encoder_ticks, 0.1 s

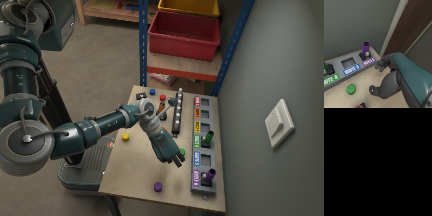R joints 50 67 -78 111 21 -72 129, 529 -314 123, 32 18 -93, 49 -87 0, 47, tips 15 16 124, 24 78 125, 6 78 125, -10 40 66, -22 39 60. Torso joints 816. Base. Camera 442 -678 786, 4 66 -75, 100 2 7
2616,2807,1164,3316,2292,1234,3515,47,15,16,124,24,78,125,6,78,125,-10,40,66,-22,39,60,816,0,0,2048

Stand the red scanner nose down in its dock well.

2619,2810,1162,3328,2294,1239,3492,48,15,15,124,23,78,125,6,79,125,-11,41,66,-21,39,60,816,0,0,2048
